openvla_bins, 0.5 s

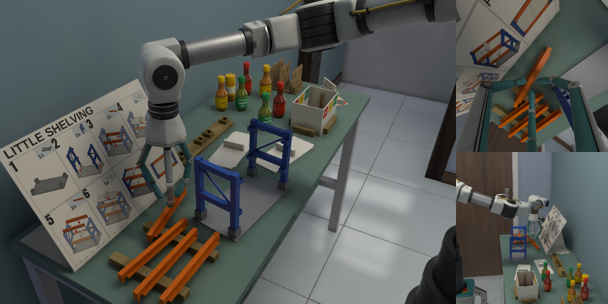R -132 99 902, -2 86 50, 95 17 -25, 30, tips 0 -21 200, 19 10 199, -19 10 200. Base. Camera 636, 0 -84 -55

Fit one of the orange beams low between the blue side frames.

127 140 134 128 129 126 38 128 131 128 125 127 128 131 127 128 128 128 128
